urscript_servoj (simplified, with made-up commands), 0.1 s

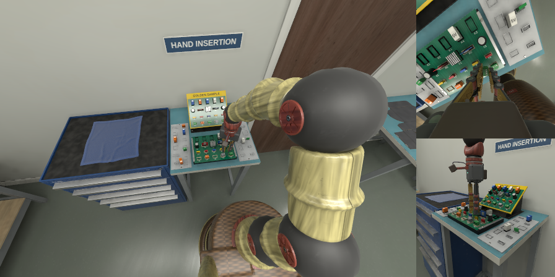R joints -7 -1 32 112 -1 37 32, 459 50 86, 0 -1 -100, -41 -91 1, 14. Torso joints 302. Camera 47 187 821, 55 -4 -83, -8 -100 0
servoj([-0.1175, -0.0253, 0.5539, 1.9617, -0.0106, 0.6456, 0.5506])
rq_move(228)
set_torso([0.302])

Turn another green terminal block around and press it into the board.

servoj([-0.1713, -0.0242, 0.5556, 1.9596, 0.0041, 0.6435, 0.2000])
rq_move(241)
